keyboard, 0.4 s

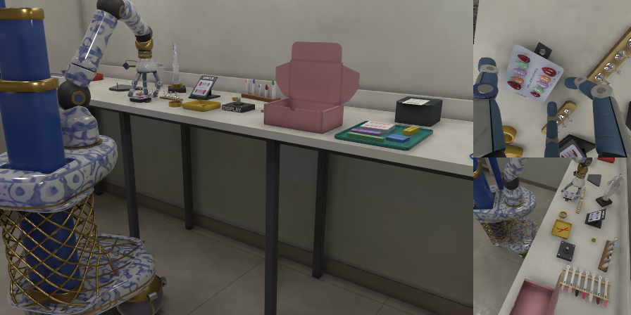R -393 322 1968, 0 100 -1, 61 0 79, 91, tips 0 -97 140, 28 16 147, -28 16 146. Base. Camera 1153, 0 30 95, 100 1 0

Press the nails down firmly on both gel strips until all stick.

> f4 s1
